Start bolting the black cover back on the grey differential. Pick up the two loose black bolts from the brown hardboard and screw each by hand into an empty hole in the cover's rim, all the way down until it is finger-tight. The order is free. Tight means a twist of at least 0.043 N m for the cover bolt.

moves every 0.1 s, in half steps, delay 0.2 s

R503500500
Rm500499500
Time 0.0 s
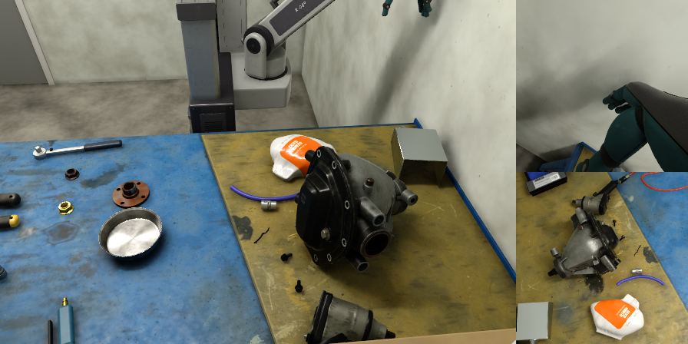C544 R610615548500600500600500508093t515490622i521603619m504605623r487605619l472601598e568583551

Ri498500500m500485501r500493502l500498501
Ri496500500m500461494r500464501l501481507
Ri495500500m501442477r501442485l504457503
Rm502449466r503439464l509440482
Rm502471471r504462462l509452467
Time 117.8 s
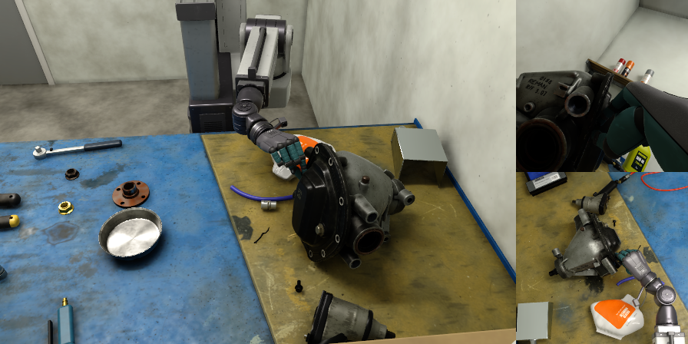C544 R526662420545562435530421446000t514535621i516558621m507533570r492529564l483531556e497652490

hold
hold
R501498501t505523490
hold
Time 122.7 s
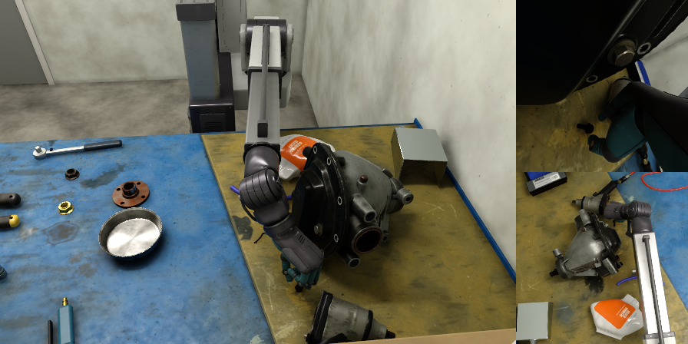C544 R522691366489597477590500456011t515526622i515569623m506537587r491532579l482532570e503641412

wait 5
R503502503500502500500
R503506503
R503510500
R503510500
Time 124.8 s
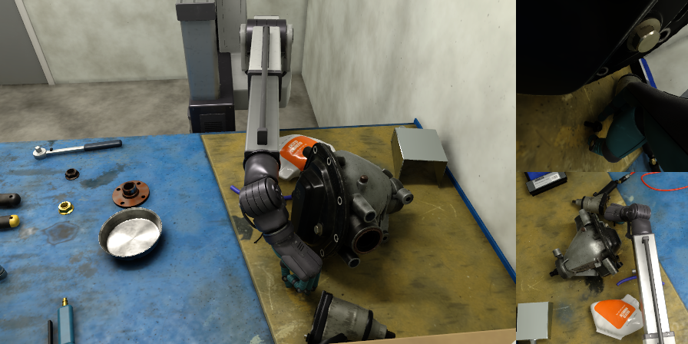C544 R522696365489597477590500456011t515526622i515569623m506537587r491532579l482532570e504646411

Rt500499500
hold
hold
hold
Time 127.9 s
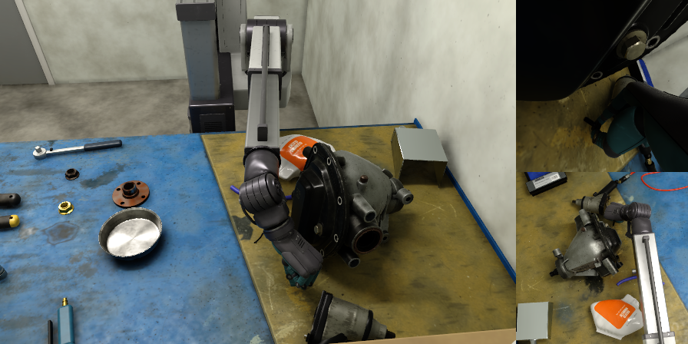C544 R522692366489597477590500456000t515536621i516559622m507533570r492528565l483531557e504643412

R501482504
R501490504
hold
hold
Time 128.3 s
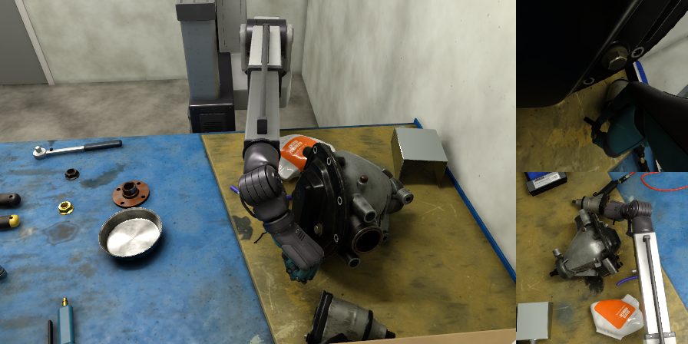C544 R522688366489597477590500456000t515536621i516559622m507533570r492528565l483531557e503639412

R501498501
R497488503500504500500t503516494i502484495
R486466506499512496500t503514495i502486496
R475444515496518493500t503513495i502487496
R467430529496524490500t502513495i501490497
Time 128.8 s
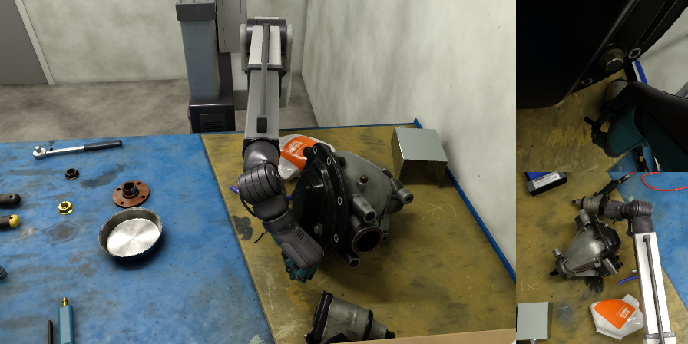C544 R521686367489597477588499452000t515536622i516558621m507533570r492528565l483531557e502637413

R465424542496528490500t502513495
R463422553496528490500t502512496i502491498
R462424560494528492500
R465424566494528492500t501511496
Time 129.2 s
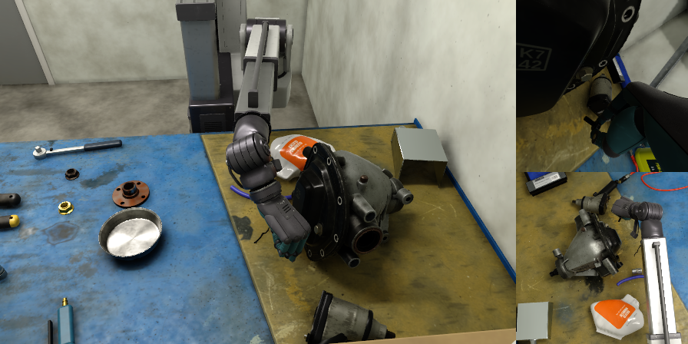C544 R513671374492597476577491437000t516536622i516559622m507533570r492528565l483531557e497627426

R467426569496528493500i501491497
R467430571496526493500
R467430574494526492500
R467432574493528490500
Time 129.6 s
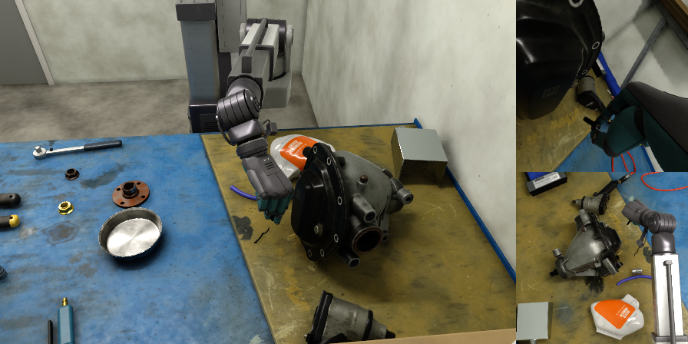C544 R506655388492596473563484424000t516536622i517559622m507533570r492528565l483531557e493616444

R469432576491528492500
R470434577491528492500
R477442570490528490500
R484456554489528492500
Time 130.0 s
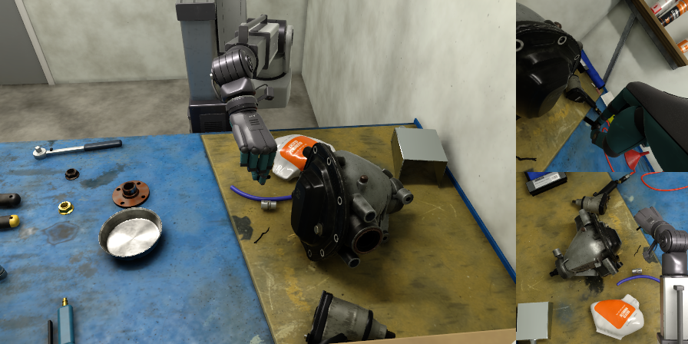C544 R499641403493595469545475414000t516536622i517559622m507533570r492528565l483531557e491608464

R491472536490524493500
R499488518493518496500
R502496507494512497500
hold
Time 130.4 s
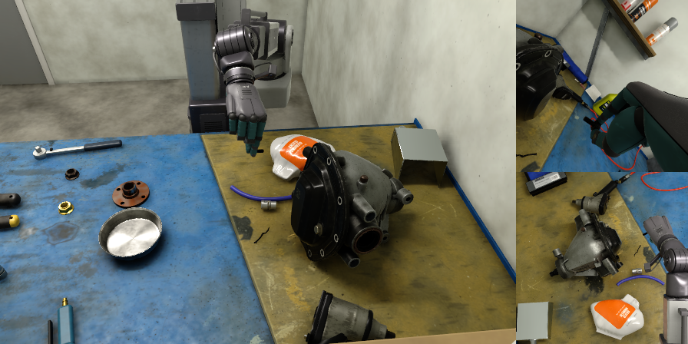C544 R496635411493593463528467410000t516536622i517559622m507533570r492528565l483531557e493606477

R503498500500502500500
hold
hold
R526504508
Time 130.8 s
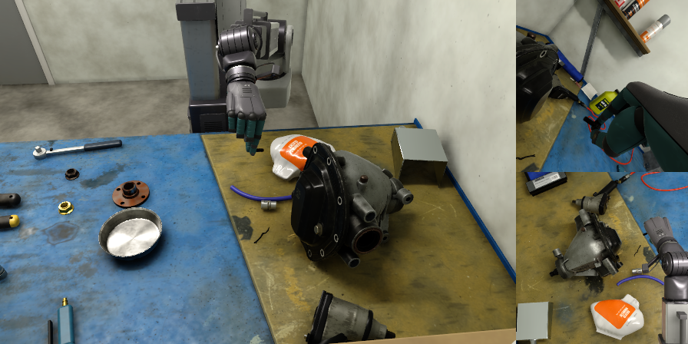C544 R496635411492592463525466410000t516536622i517559622m507533570r492528565l483531557e494606477

R551510513
R571516518
R581516520
R585518521500498503500
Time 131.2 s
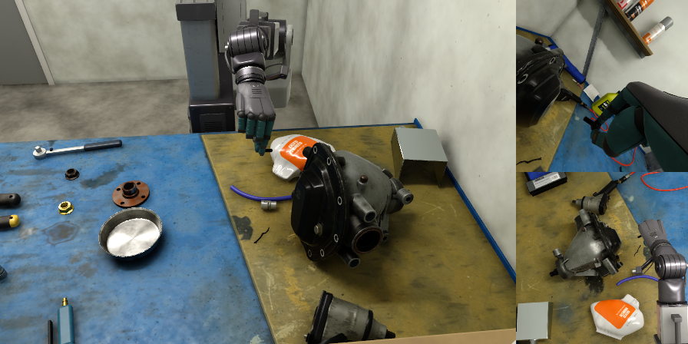C544 R505637413492592463525466410000t515536622i517559622m507533570r492528565l483531557e501608479

R584516520
R570514517
R550510512
R527506507
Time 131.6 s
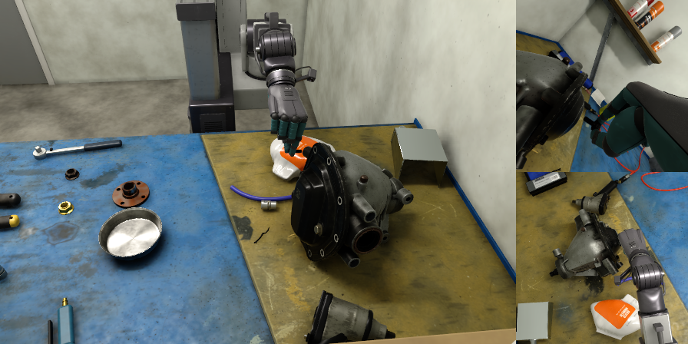C544 R521640417491592462526466410000t515536622i517559622m507533570r492528565l483531557e514611483

R510500504t503511496i501492498
hold
hold
hold
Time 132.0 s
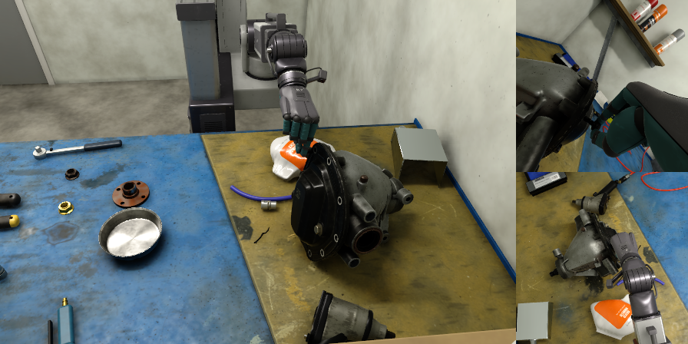C544 R524641417491592463526466410000t516536622i517559622m507533570r492528565l483531557e517612484

R504498504
R506498508
R507498507t500511496
R507500504
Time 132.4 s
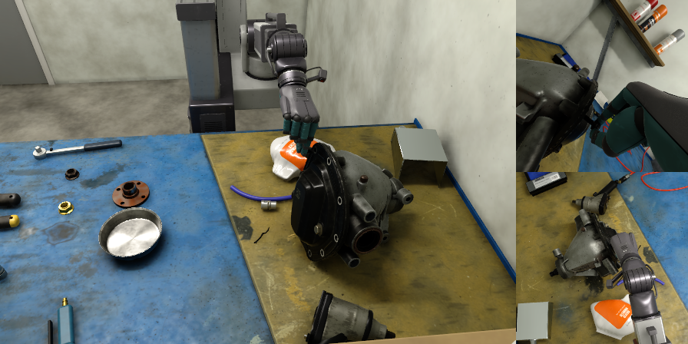C544 R524641418491592463527466410000t517536622i517559622m507533570r492528565l483531557e517612484

R509500503
R510502504
R511500505
R511500505
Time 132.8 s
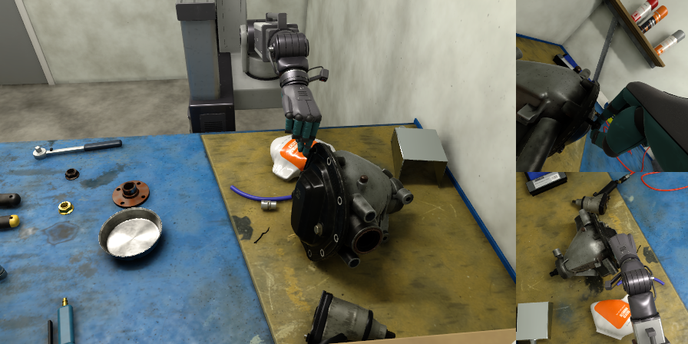C544 R526641418491592463527466410000t516536622i517559622m507533570r492528565l483531557e518612485

R510500504
R509502503
R509500503
R510500504
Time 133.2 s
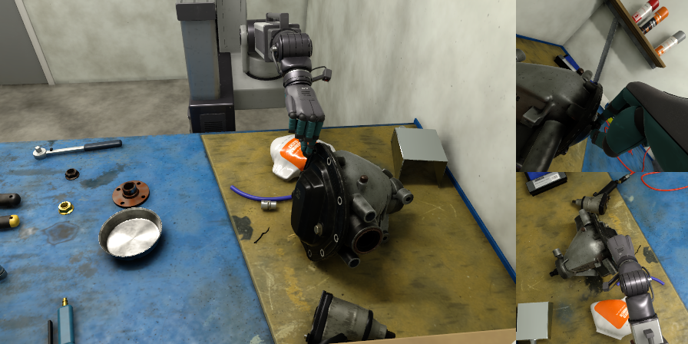C544 R527642419491592463527466410000t516536622i517559622m507533570r492528565l483531557e519613486

R509500503
R509500503
hold
R501498501
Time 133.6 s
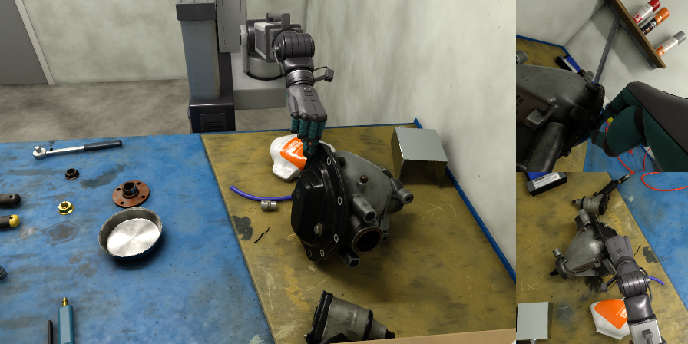C544 R529642419491592463527466410000t516536622i517559622m507533570r492528565l483531557e520613486

hold
R501500501
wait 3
Rt502509497i501492498
Rt501504498i500497499r500500499
Rt500499500i500501500r500500501l500500501
Rr499500500l500500499
Rt500499500r500500499l501500500
